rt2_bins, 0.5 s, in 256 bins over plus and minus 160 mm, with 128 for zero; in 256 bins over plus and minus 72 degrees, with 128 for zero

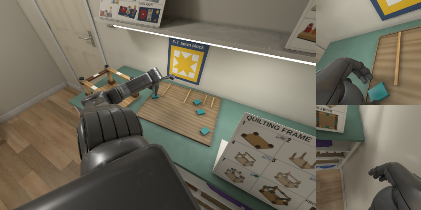R 277 -376 204, -25 4 -97, 95 -16 -26, 96, tips 15 -12 123, 21 106 124, 4 106 125, -13 107 122, -28 104 102. L 324 672 55, 0 1 -100, -31 -95 -1, 43, tips 15 -18 124, 24 -76 126, 6 -76 126, -10 -40 66, -22 -39 59. Base. Head 62 46. Camera 29 72 618, 32 61 -72, 88 -47 0

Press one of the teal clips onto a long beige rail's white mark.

0 128 128 128 128 128 128 0 128 128 128 128 128 128 128 128 128 128 128 128 128 128 128 128 128 107 127 128 127 142 128 128 128 128 128 128 128 128 128 128 128 128 128 128 128 128 128 128 128 128
